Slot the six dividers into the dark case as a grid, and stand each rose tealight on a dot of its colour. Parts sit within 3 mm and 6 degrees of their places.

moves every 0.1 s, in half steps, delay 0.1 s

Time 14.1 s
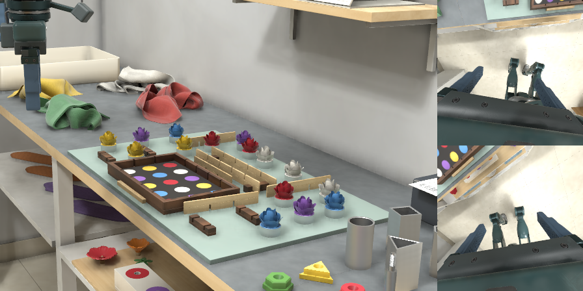C517 R429571537500600500522500402110e409527466 L395556615499600500522500402110e331518650

hold
B503499503
B512496509
B525492519
B539488528
B549486536
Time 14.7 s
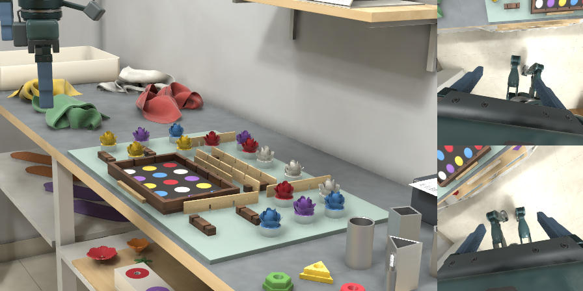C517 R436571541500600500525499403110e415527468 L399556617499600500526500403110e333518650

B557484541
B562482545
B564482546
B563482546
B559484544
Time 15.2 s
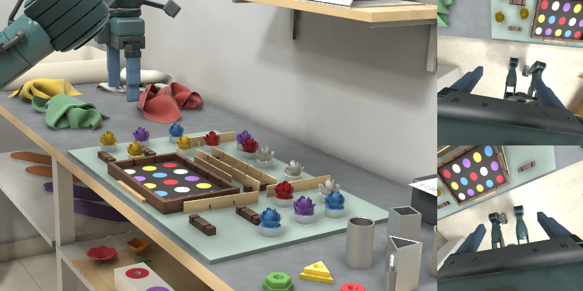C517 R466571557500600500540500408110e455527481 L418556627499600500540500408110e347518649

B551485539
B542488532
B532490523
B520494514
hold
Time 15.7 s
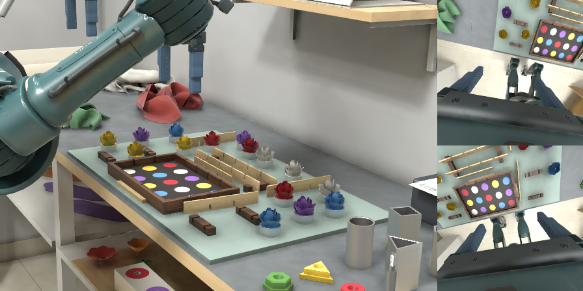C517 R487571573500600499550499414110e488527498 L431556636499600500551500414110e359518650

hold
hold
hold
hold
hold
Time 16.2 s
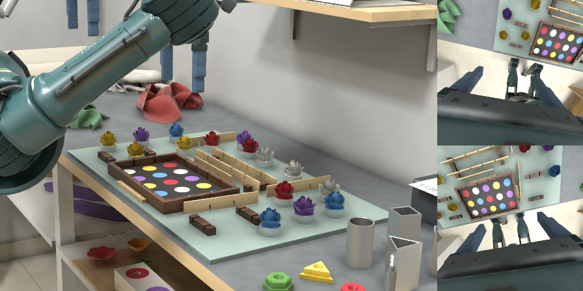C517 R487571573500600500551499414110e490527499 L431556637499600500551500414110e359518650

hold
L502500501
L503500507502498497500
L504498516504496493500
L507496527507492488500
L510492538510490483500
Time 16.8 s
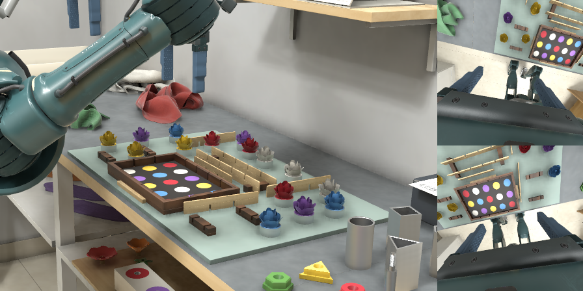C517 R487571573500600500551499414110e490527499 L431555639502600502553500415110e359518650

L513490549513486478500
L513486561515484474500
L511480572518482469500
L504476586519480465500e452526506
L493474598517480464500e443536510
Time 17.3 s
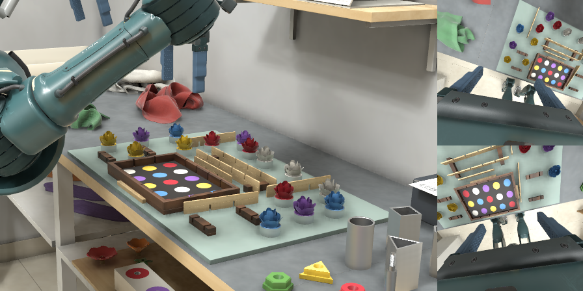C517 R487571573500600500551500414110e490527499 L434552654523596517564498423110e352522652

L477478601511482467500e440550515
L461492589500486472500e439562520
L453512572490492478500e443574522
L450528556484500484500e451582524
L455544545480504486500e461592526
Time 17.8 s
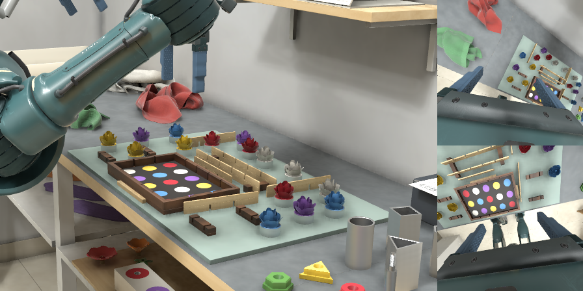C517 R487571573500600500551500414110e490527499 L426551676544587522570481431110e337536656

L465552535478508487500e476596528
L478560524474514485500e488602528
L496564511474520485500e504602528
L514566497476526486500
L533564484479532485500e535602528
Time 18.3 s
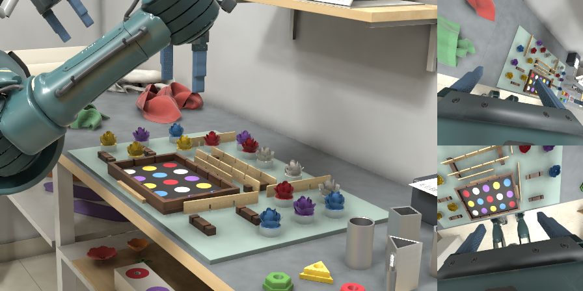C517 R487571573500600500551500414110e490527499 L420565682557582497557457430110e331562663

L548560470480538483500e555600526
L563552453481542484500e572590524
L577542437486548485500e587580522
L587528421491552483500
L591516410496554484500
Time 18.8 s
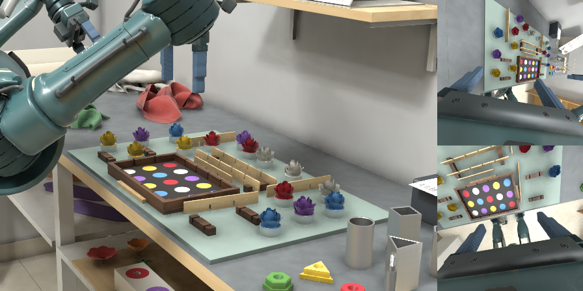C517 R487571573500600500551499414110e490527499 L436579671560570461521440423110e347586670

L595512403500556484500
L598516405508556486500e627522499
L604528415515554490500e626506491
L603538429522550494500e619488487
L599546436527546498500e613478481
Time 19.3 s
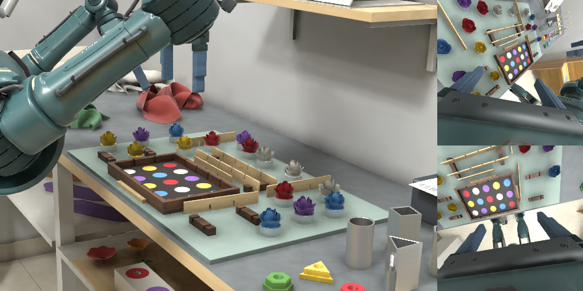C517 R487571573500600500551499414110e490527499 L462584647541568439474444421110e378595671

L589546441531544500500e602468477
L580544443535542500500e596464471
L571542447537540501500e589460467
L561538452538538502500e582456465
L553530462538536502500e574454462
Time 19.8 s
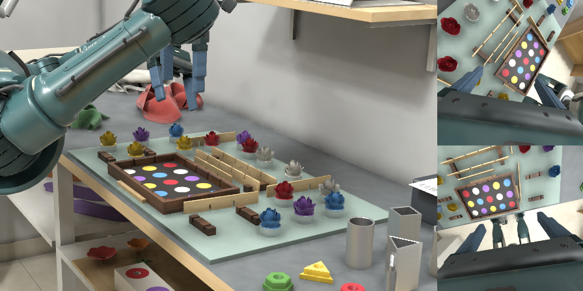C517 R487571573500600500551499414110e490527499 L483595632518585450443467425110e406587664

L544524468538534502500e561450464
L539518474538532502500e556456461
L532512482536528503500e548456463
L529508487533524503500e538460464
L523504493531520502500e530464469
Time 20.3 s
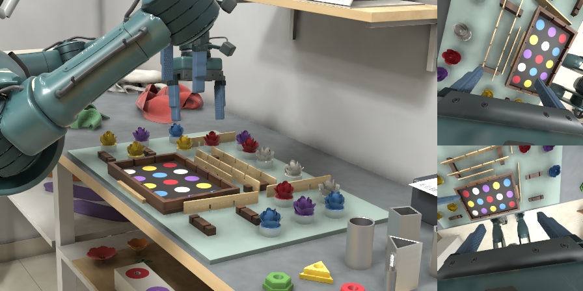C517 R487571573500600500551499414110e490527499 L494600625504597477423488437110e422575654

L519502495527518502500e526468471
L516500500522514502500
L512498500518512501500
L507498500513508501500
L504498500509504501500
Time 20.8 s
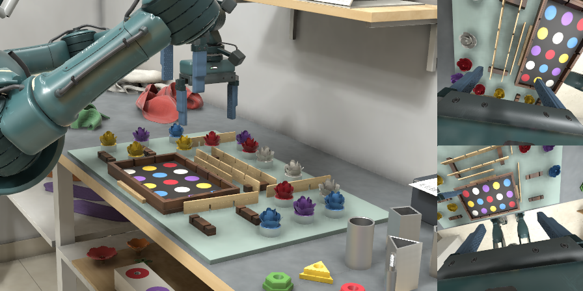C517 R487571573500600500551499414110e490527499 L498600624500600498415499448110e428568647

hold
hold
R522520502500500500460 L521514496500500500460
R546542502500500500460 L542530492500500500460
R568560503500502500460 L561548487499500502460
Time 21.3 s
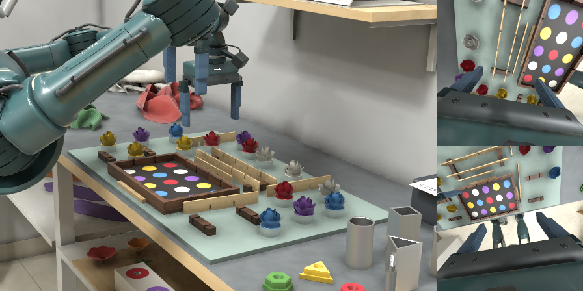C517 R491575573500600499551499414098e492529499 L502603623500600500414500449101e432567643

R575566503500502500460 L565554488500500500460
R578570502500502500460 L560550489500500500460
R580572503500502500460e520538505 L547542491501500498460
R580572503500502500460e517536510 L526524495501500498460
R579572505500502500460e517538515 L510508499501500498460
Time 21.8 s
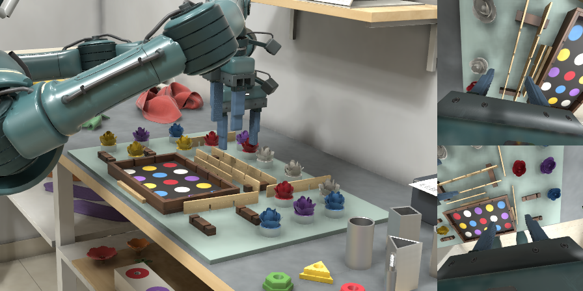C517 R509591574500600499549499413057e497538500 L515614621499600500414499449061e440569629

R579572505501502498460 L502500501500500500460
R577572504 L500498500500500500468
R563564503
R548554501500500500500
R527532502
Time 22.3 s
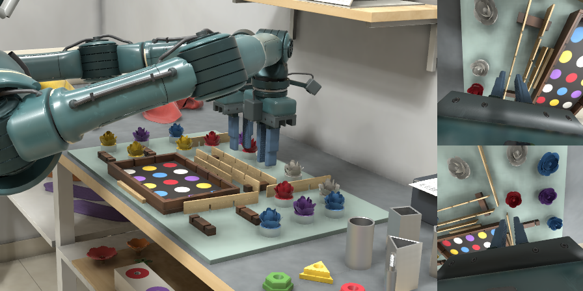C517 R528609575500600499549499413013e501548505 L515614621499600500414499449017e441570627

hold
hold
hold
hold
hold
L499524497500502500500
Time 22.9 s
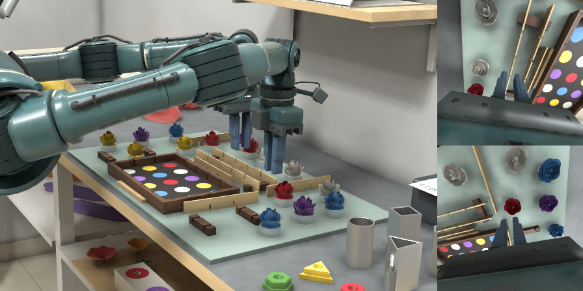C517 R530612575500600499549499413013e501551506 L515614621499600500414499449016e441570627

L499544495
L499550495
L499536497
L498518499
L500506500
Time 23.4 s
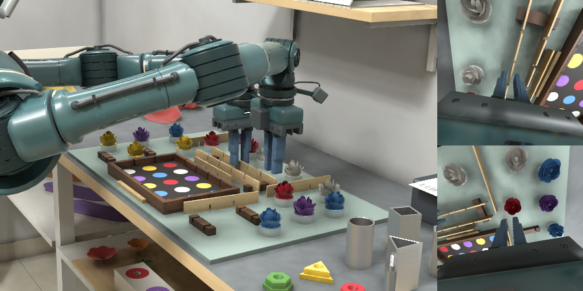C517 R530612575500600499549499413013e501551506 L515623620499600500414499449016e441575628

hold
hold
L500500500500500500484
hold
hold
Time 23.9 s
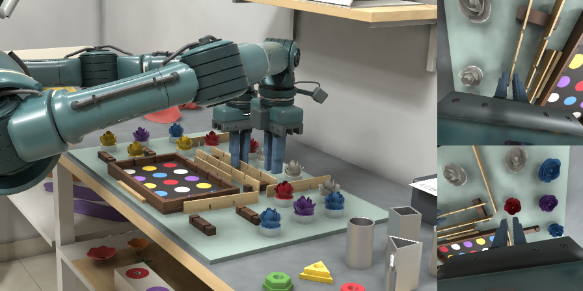C517 R530612575500600499549499413013e501551506 L515623620499600500414499449003e441575628

hold
L500498500
L500488500
L497478498
Re500498500 L479470488e487484525
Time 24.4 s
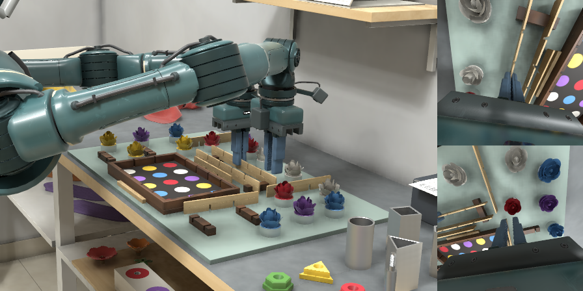C517 R530612575500600499549499413013e501551506 L515622620499600500414499449002e441575628

L457468474499500502500
L430476461
L414488449
R501500498 L404498445
L404504445e465516547
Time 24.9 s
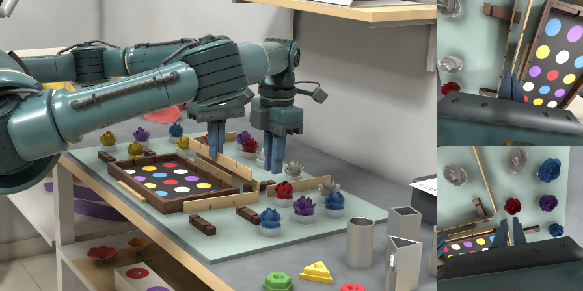C517 R530612575500600499549499413013e501551506 L500616611500600500414500449002e434575641

L416506450e472506535
L433506460e481490524
L460504476e490484513
L485502491
hold
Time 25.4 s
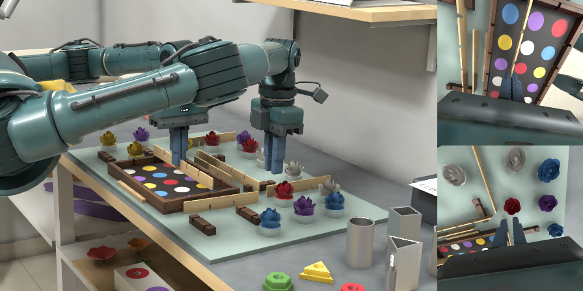C517 R530612575500600499549499413013e501551506 L484617602499600501414500449002e427575649

hold
hold
L503502499
L504506500
L503510499
L500508500
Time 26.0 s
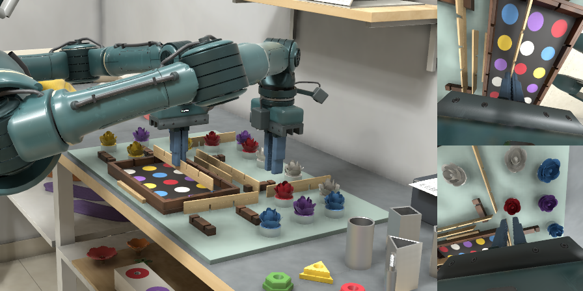C517 R530612575500600499549499413013e501551506 L484618602499600500414499449002e427575649

L500504500
hold
hold
L500504500
L500508500
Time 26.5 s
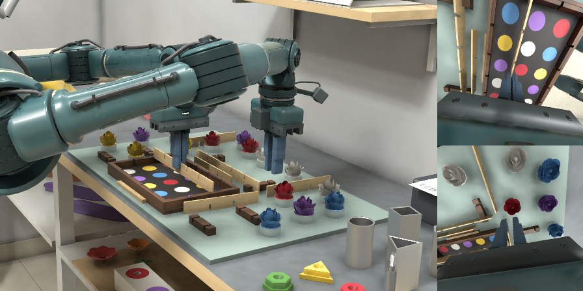C517 R530612575500600499549499413013e501551506 L484619602499600500414499449002e427575649

L500512500
L500512500
L500512500
L500512500
L500510500
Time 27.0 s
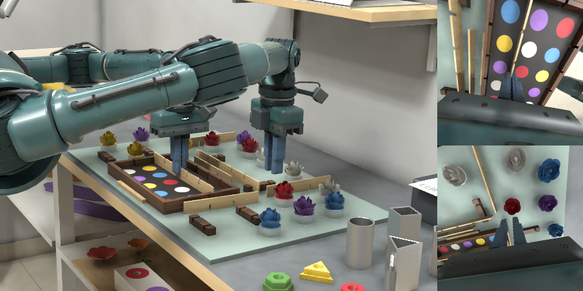C517 R530612575500600499549499413013e501551506 L484622602499600500414499449002e427577649

hold
hold
L500500500
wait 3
L500500500500500500510
L500500500500500500508
hold
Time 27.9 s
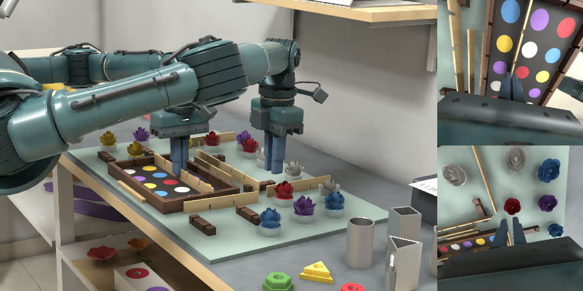C517 R530612575500600499549499413013e501551506 L484622602499600500414499449010e427577649

hold
hold
L500484500
L502460501
L522446511
L551450523
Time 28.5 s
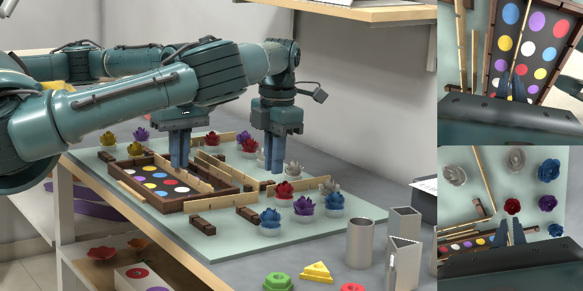C517 R530612575500600499549499413013e501551506 L484617602499600500414499449010e427576649

L575470535
L588494541
L584512538
L573516534
L548510521
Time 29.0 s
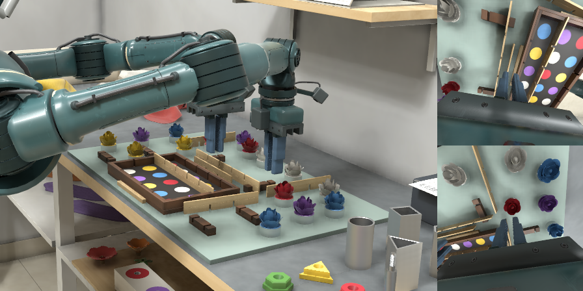C517 R530612575500600499549499413013e501551506 L503613611498600499414498449010e434571640

L522504511
hold
hold
L502506501
L499524502
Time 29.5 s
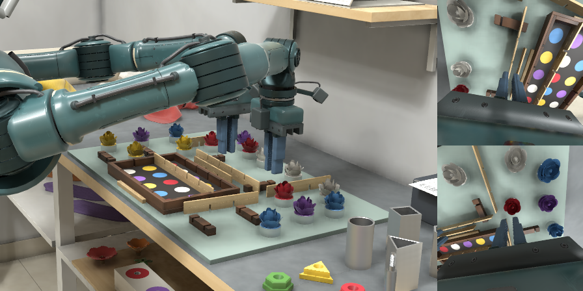C517 R530612575500600499549499413013e501551506 L508614613499600500414499449010e437571635

L497544501
L499546502e499516506
L500536500502500501500
L500518500
hold
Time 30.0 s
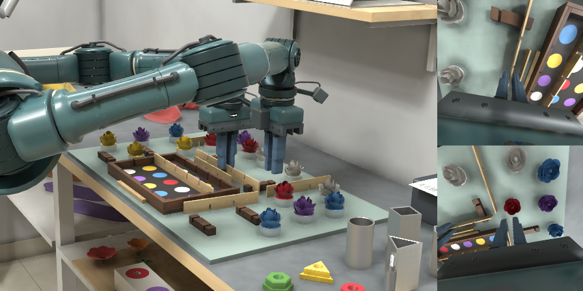C517 R530612575500600499549499413013e501551506 L508623613498600501414499449010e437574636

hold
hold
L500500500500500500490
hold
hold
hold
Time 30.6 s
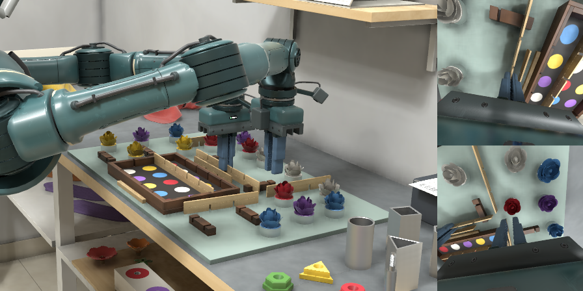C517 R530612575500600499549499413013e501551506 L508623613498600501414499449002e437574636

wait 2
L500494500
L500484500
L488472493
L467460481
L442460465
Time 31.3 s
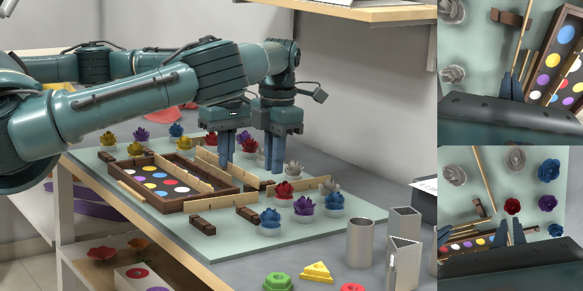C517 R530612575500600499549499413013e501551506 L506619612499600501414499449002e436572638

L418474451
L402490442
L397500439e469508540
L405506444
L419516452
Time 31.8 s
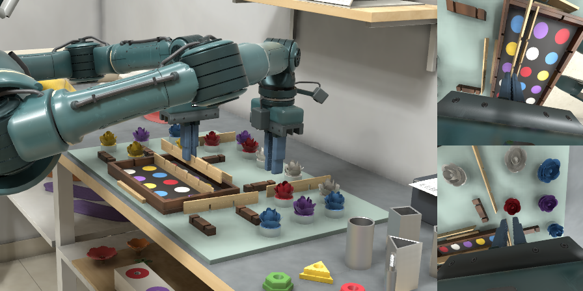C517 R530612575500600499549499413013e501551506 L484615599500600501414500449002e428574648

L445518467
L474510485
L493502496
hold
hold
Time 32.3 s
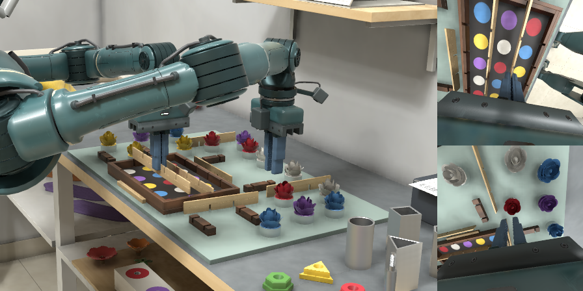C517 R530612575500600499549499413013e501551506 L474617593499600501414500449002e427576649

L502502501
L502506501
L502508501
L500508500
L500506500
L500504500
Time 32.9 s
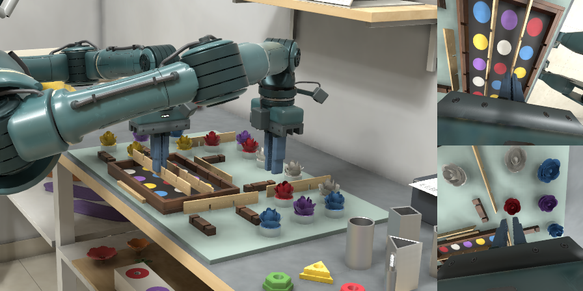C517 R530612575500600499549499413013e501551506 L475618593499600501414500449002e427576649

hold
hold
hold
L500502500
L500508500
L500512500
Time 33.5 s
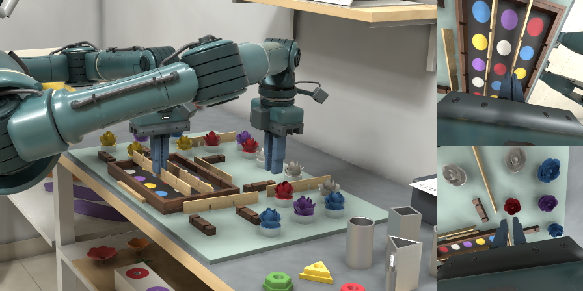C517 R530612575500600499549499413013e501551506 L475619593499600501414500449002e427577649

L500512500
L500512500
L500512500
L500510500
hold
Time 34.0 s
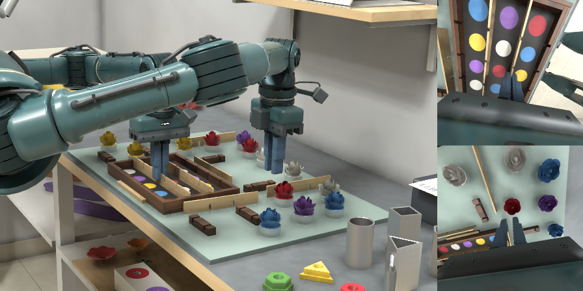C517 R530612575500600499549499413013e501551506 L475622593499600501414500449002e427578649

hold
L500500500
hold
hold
hold
L500500500500500500514
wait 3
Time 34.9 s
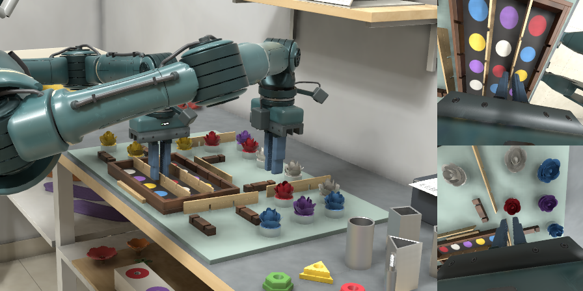C517 R530612575500600499549499413013e501551506 L475622593499600501414500449015e426578649

L502494501
L503466502
Re500500500 L513444510e503454499
L543450533e501444498
L573472557
